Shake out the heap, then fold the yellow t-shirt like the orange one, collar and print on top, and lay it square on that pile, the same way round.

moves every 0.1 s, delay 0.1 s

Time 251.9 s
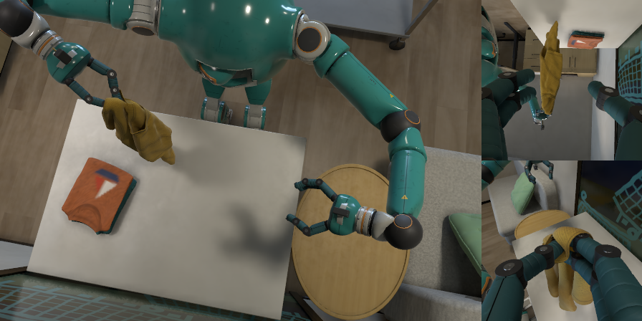C577 R425674324570547447439500421000t500494644i512504648m488501647e349689405 L529699271418550528467500406061t500539645i512462646m488462646e596703319

hold
hold
hold
hold
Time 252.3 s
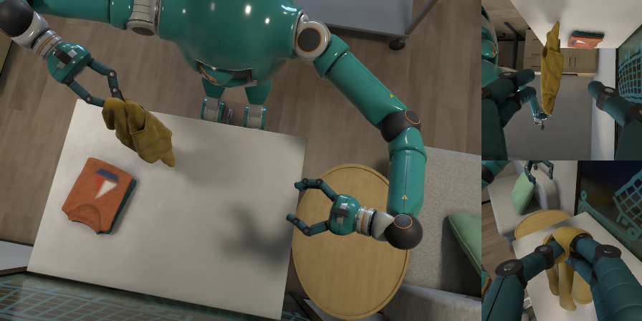C577 R425674324570547447439500421000t500494644i512504648m488501647e349689405 L529699271418550528467500406061t500539645i512462646m488462646e596703319

hold
hold
hold
hold
Re499504495
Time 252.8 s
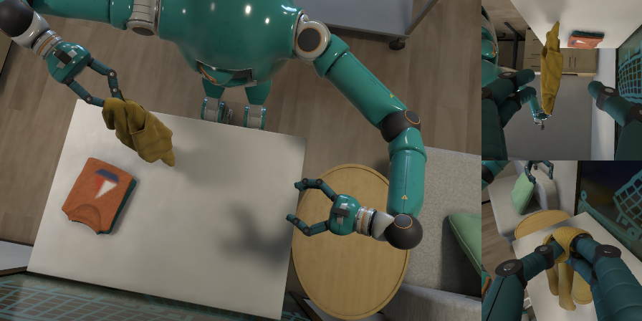C577 R425674324570547447439500421000t500494644i512504648m488501647e349689405 L529699271418550528467500406061t500539645i512462646m488462646e596703319

hold
Re498507492
hold
Re498508490
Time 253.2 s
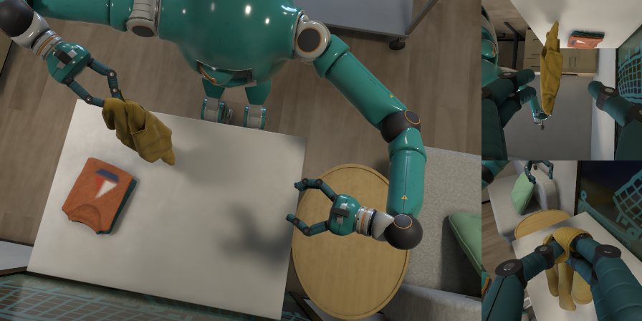C577 R425674324570547447439500421000t500494644i512504648m488501647e348691403 L529699271418550528467500406061t500539645i512462646m488462646e596704319

R499501500e497512488
Re497513487
Re498512486
Re499512483
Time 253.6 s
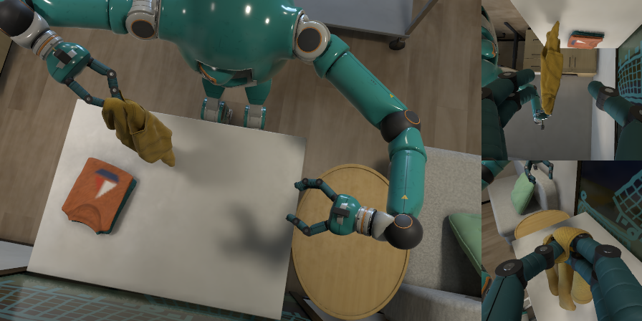C577 R425674324570547447439500420000t500494644i512504648m488501647e347695399 L529699271418550528467500406061t500539645i512462646m488462646e596703319

R500500501e499516479
Re500516478
Re502517475
Re503518473
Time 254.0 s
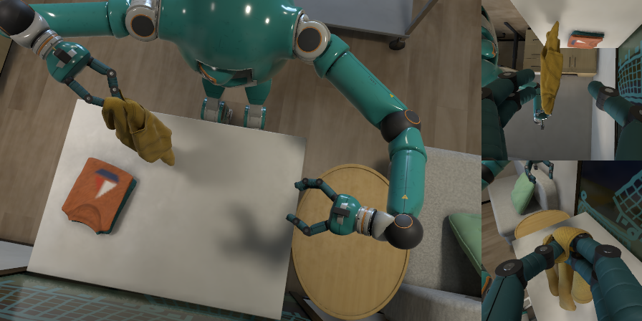C577 R426674324570547446439500420000t500494644i512504648m488501647e347701390 L529699271418550528467499406061t500539645i512462646m488462646e596703319

Re505518470
R500500500500500500500e506515473
Re504509484 L500502500501500500500
hold
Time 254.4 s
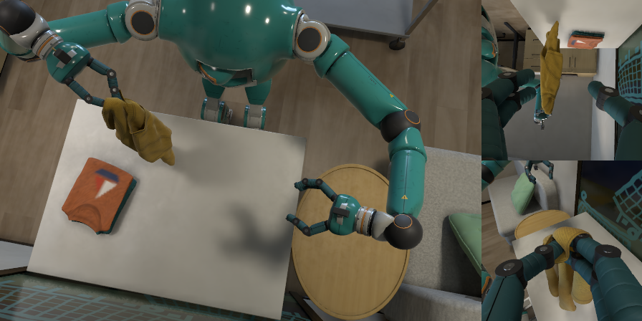C577 R426675324570547446439500420000t500494644i512504648m488501647e349709378 L529700271418550529467500406061t500539645i512462646m488462646e596704319

hold
L500500500
hold
hold
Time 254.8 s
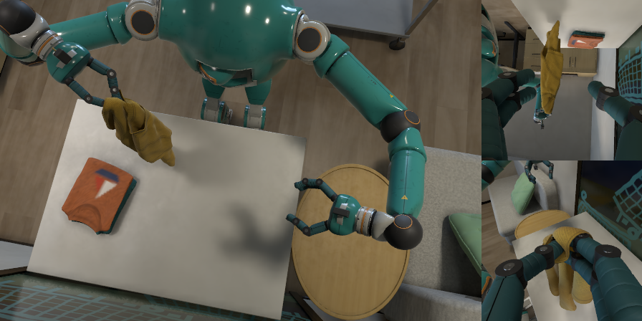C577 R426674324570547446439500421000t500494644i512504648m488501647e350709377 L529699271418550529467500406061t500539645i512462646m488462646e596704319

R501500500500499500500 L499500501500501500500t500497501i500503501m500503501
R503500499500497500500 Lt500495501i500505501m500505501
R506499498500495501500 L498500501500502501500m500505500
R509499497500493501500 L497500502501503501500t500495500i500505500m500505500
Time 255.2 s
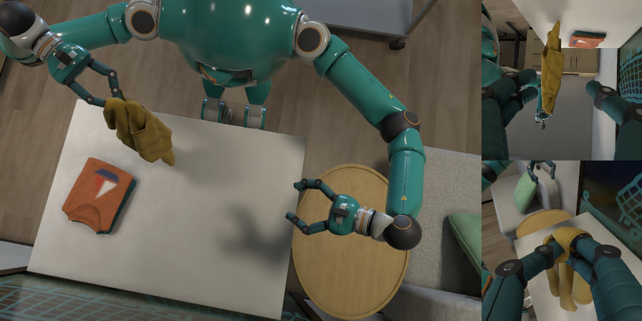C577 R426674324572547449442500419000t500494644i512504648m488501647e350709376 L529699272419550530466500406054t500536646i512465647m488465647e595704318

R511499496500491501500 L495500503501503501500t500496499m500503499
R513500496500489502500 L495500504501504501500t500489497i500508498m500508498
R514500496499488502500 L494500505501505502500t500496499i500503499m500503499
R515500496500488502500 L494500504501505502500t500501501i500501500m500500501
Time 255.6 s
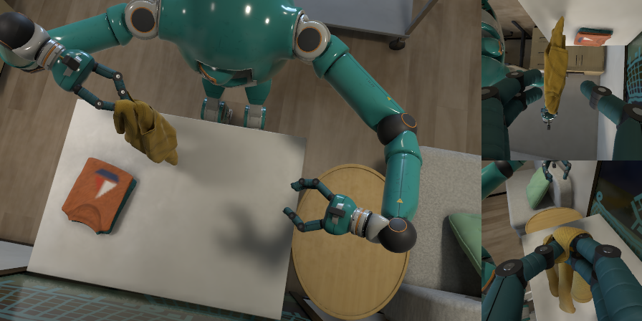C577 R432674323577549459454499411000t500494644i512504648m488501647e352707371 L527699273420548535460501408040t500528644i512471646m488471646e594704317

R515500495500488502500 L494500504501504502500i500498501
R515500495500488502500t500529481 L494500504501504502500
R515500495500488502500 L494501504501505501500
R514499495500488502500 L495500504501505501500
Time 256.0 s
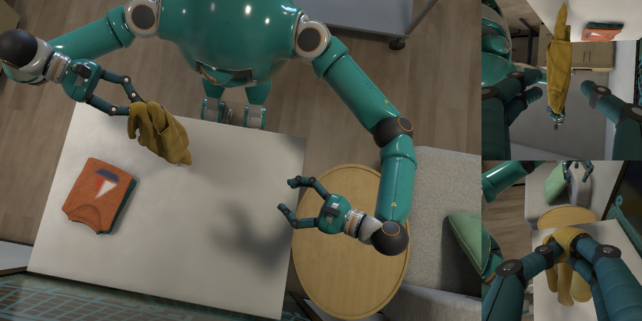C577 R438674321582552474471498404000t500494644i512504648m488501647e356706361 L524699275421545541454501411044t500531646i512470647m488470647e592706315

R515499495500488502500 L494500504501504502500
R515500496500488502500 L494500505501504502500
R515500496500488502500 L494500505501505502500
R515500495500489501500 L494500504501505502500
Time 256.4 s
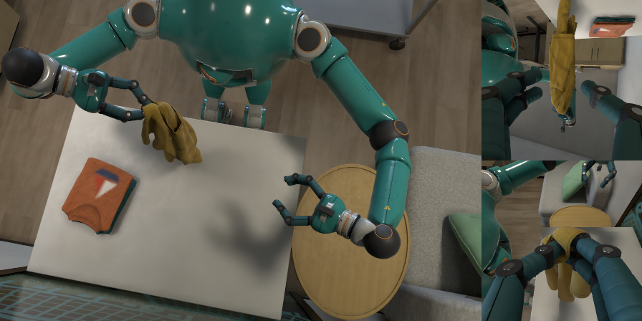C577 R445674320583554489489498401000t500495644i512504648m488501647e363705351 L522699277423543547449501414044t500531646i512470647m488470647e589707314

R515500495500489501500 L494501504501505501500
R515500495499488502500 L494500504501504501500
R516499496499488502500 L495500504501504502500
R516500496500488502500 L495500505501505502500
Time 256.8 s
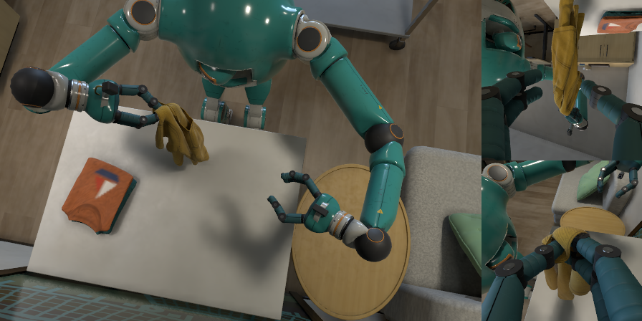C577 R451674318583556504506497400000t500495644i512504648m488501647e371704342 L519699279425540553443501418044t500531646i512470647m488470647e587708312

R516500495500488502500 L494500505501505501500
R515500495500488502500 L493500504501504501500
R515500495500488502500 L494500504501504502500
R516500495500488502500 L494500504501505502500
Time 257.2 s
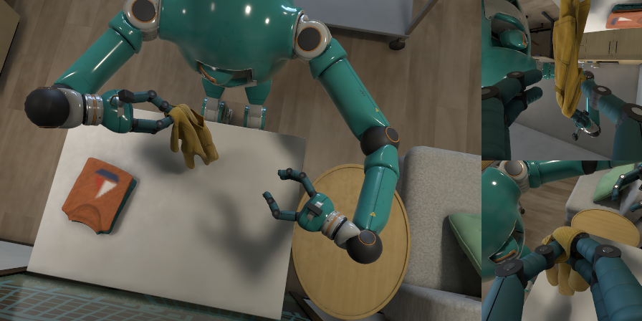C577 R458674317579559519524498403000t500495644i512504648m488501647e380702335 L517699281428538558437501422044t500531646i512470647m488470647e584709310

R516500496500488502500 L495500504501505502500
R515500496500489502500e518488491 L494500504501504501500
R513500497500491502500e512487495 L495501504501503501500
R510499498499493501500e510489496 L496500503501503501500
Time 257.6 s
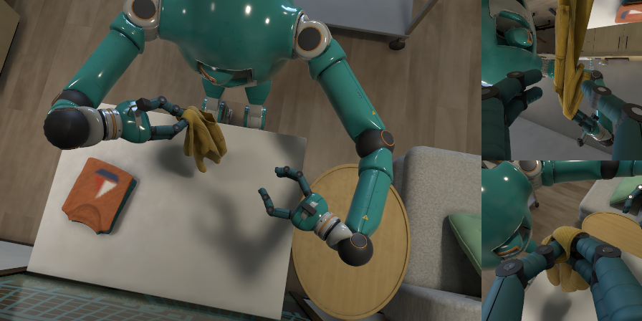C577 R464674315573561532541500409000t500495644i512504648m488501647e389698329 L514699283431536563432500426044t500531646i512470647m488470647e581710309

R507500498500494501500e510495496 L497500502501503501500
R505499498500496500500e509495496 L498499501
Re502497499 L499501501
hold
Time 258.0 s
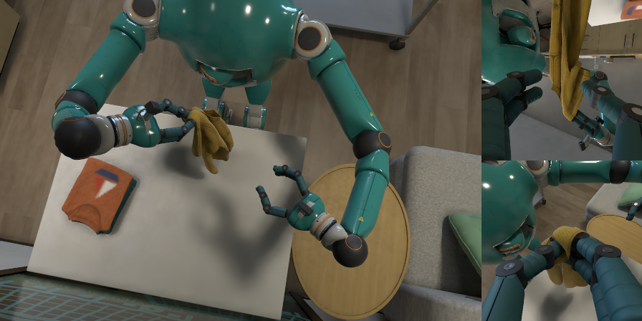C577 R467674314569561538548500412000t500495644i512504648m488501647e394695327 L513699284433534566430500429044t500531646i512470647m488470647e579710308

hold
hold
hold
hold
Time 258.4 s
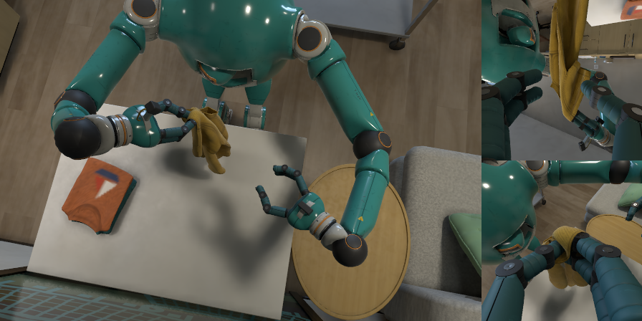C577 R467674314569561537548500412000t500495644i512504648m488501647e393695328 L513699284433534566430500429044t500531646i512470647m488470647e580710308

R500500500
hold
hold
hold
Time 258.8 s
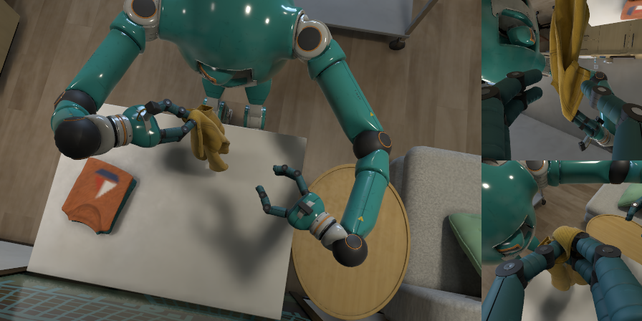C577 R467674314570561537547500412000t500495644i512504648m488501647e393695328 L513699284433534566430500429044t500531646i512470647m488470647e580710308

hold
hold
hold
hold
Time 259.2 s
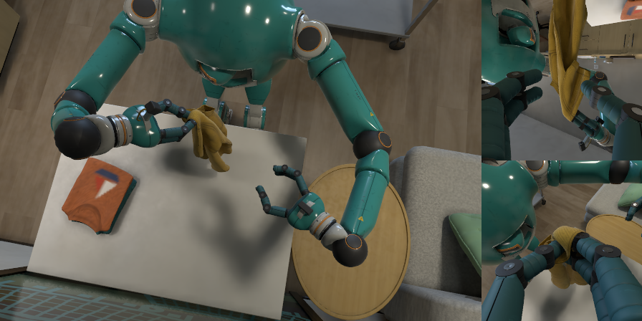C577 R467674314570561537547500412000t500495644i512504648m488501647e393695328 L513699284433534566430500429044t500531646i512470647m488470647e580710308

hold
hold
hold
hold
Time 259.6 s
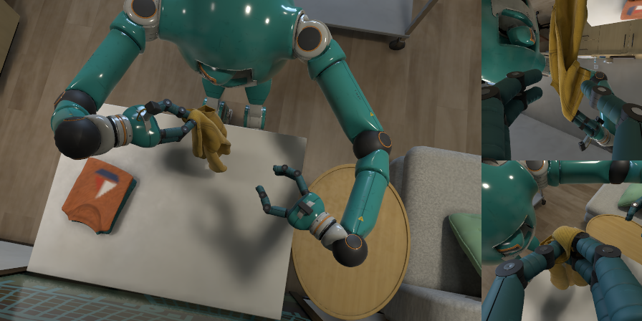C577 R467674314570561537547500412000t500495644i512504648m488501647e393695328 L513699284433534566430500429044t500531646i512470647m488470647e580710308

hold
hold
hold
hold
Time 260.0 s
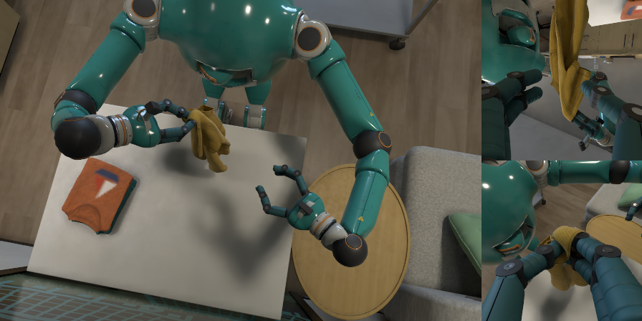C577 R467674314570561537547500412000t500495644i512504648m488501647e393695328 L513699284433534566430500429044t500531646i512470647m488470647e580710308

hold
hold
hold
hold
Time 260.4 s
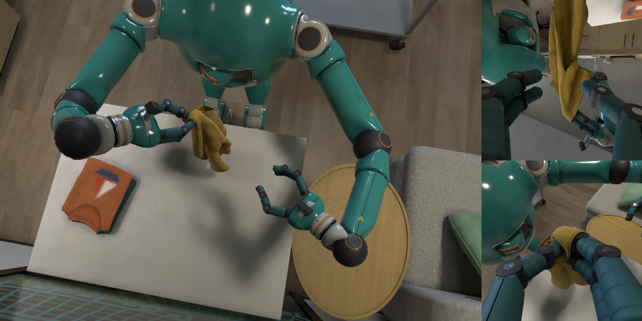C577 R467674314570561537547500412000t500495644i512504648m488501647e393695328 L513699284433534566430500429044t500531646i512470647m488470647e580710308

hold
hold
hold
hold
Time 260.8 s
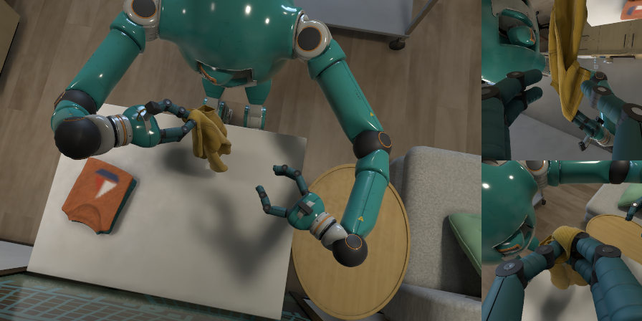C577 R467674314570561537547500412000t500495644i512504648m488501647e393695328 L513699284433534566430500429044t500531646i512470647m488470647e580710308

hold
hold
hold
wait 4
L500500504500499500500t500498500i500502500m500502500
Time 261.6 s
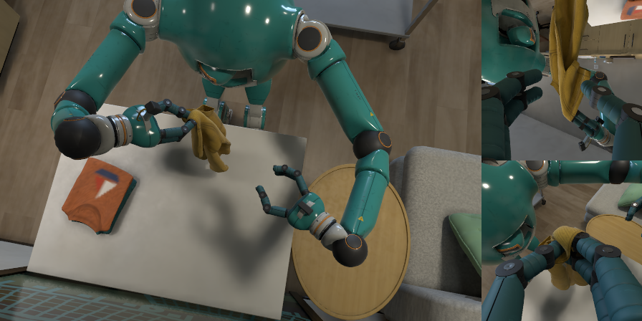C577 R467674314570561537547500412000t500495644i512504648m488501647e393695328 L513699284433534566430500429044t500531646i512470647m488470647e580710308

L499500509500498501500t500496499m500503499
L497500514501496501500t500489497i500508498m500509498
L496500520501495502500t500497500i500502500m500502500
L493500525501494502500t500491498i500508499m500507499
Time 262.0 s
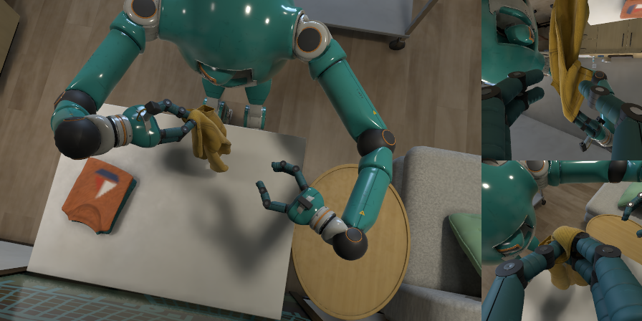C577 R467674314570561537547500412000t500495644i512504648m488501647e393695328 L513699287431533564432500426037t500527645i512473646m488473646e584712310

L492500528502492502500t500503501i500499501m500499501
L490501529502492502500
L488501529502492503500m500497501
L487501528502492503500
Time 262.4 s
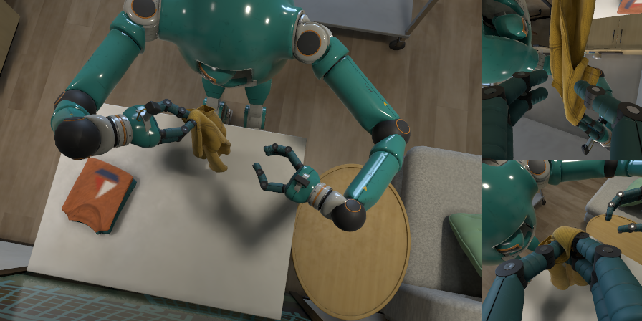C577 R467674314570561537547500412000t500495644i512504648m488501647e393695328 L509700299423530557440500420032t500524645i512475646m488476646e595714318

L486501526502491502500
L485501525501491502500
L483501524501492503500
L481502523501492503500
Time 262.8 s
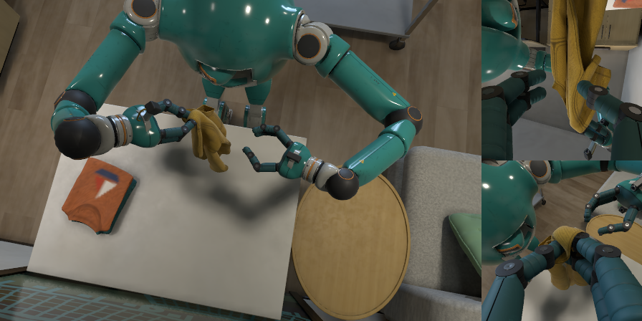C577 R467674314570561537547500412000t500495644i512504648m488501647e393695328 L502700310416526547451500413035t500526645i512474647m488474647e604714327

L480502521501491503500
L481502518501492502500
L484502515501494502500
L488502511501496502500e503495504
